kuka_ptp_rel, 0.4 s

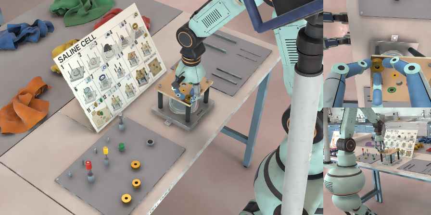R joints 1 9 125 0 38 26, 363 -9 135, 0 -1 -100, 89 -45 0, 24, tips 0 -20 146, 18 10 146, -17 10 146. Torso joints 269. Base. Camera -181 870 1100, 43 -57 -70, -80 -60 -1

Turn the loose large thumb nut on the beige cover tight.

PTP_REL {A1 -0.02, A2 -0.07, A3 0.05, A4 -0.02, A5 -0.02, A6 50.67}
GRIP(9.3)
